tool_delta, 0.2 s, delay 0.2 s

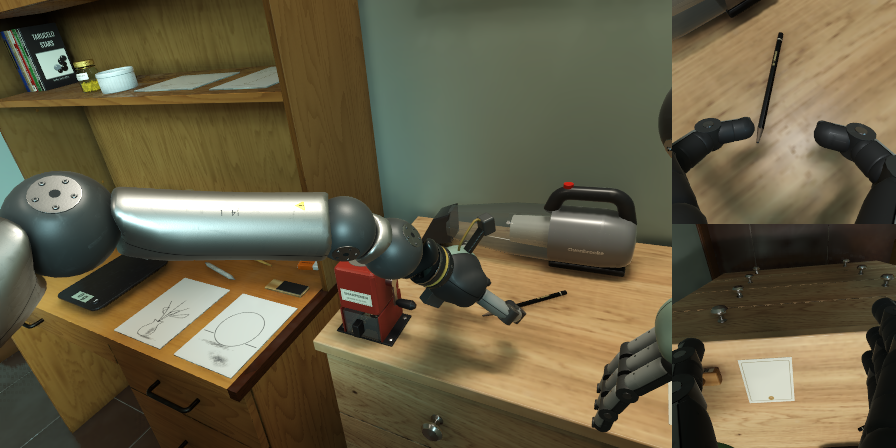R 271 405 288, 0 100 0, -85 0 52, 126, tips 0 -75 145, 23 74 147, 0 74 147, -23 74 147. L 180 453 570, 68 66 33, 33 13 -94, 43, tips 0 31 129, 23 -103 129, 0 -29 130, -23 -103 129. Camera 518, -7 46 89, 99 16 0

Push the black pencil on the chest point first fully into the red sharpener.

R500500501500500500500 L515488543503504498487t500494500i500501500m500508500r500501500
